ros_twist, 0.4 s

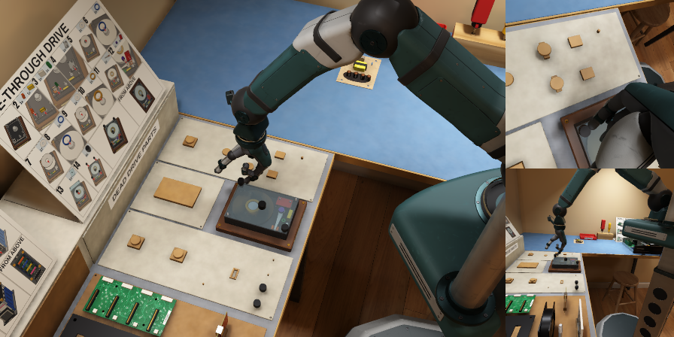R 450 390 85, 10 59 -80, -14 -79 -60, 45, tips 15 3 124, 14 83 125, 6 44 74. Base. Camera -339 607 1145, 59 -19 -79, -31 -95 0

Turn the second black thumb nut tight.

twist: {linear: {x: -0.024, y: -0.010, z: 0.000}, angular: {x: -0.01, y: 0.01, z: 2.11}}
gripper: {position: 0.045}
thumb: {thumb_x: 0.000, thumb_y: 0.000, thumb_z: 0.000}
index: {index_x: 0.004, index_y: 0.013, index_z: 0.001}
middle: {middle_x: 0.000, middle_y: 0.000, middle_z: 0.000}
cmd_vel: {linear: {x: 0.000, y: 0.000}, angular: {z: 0.000}}
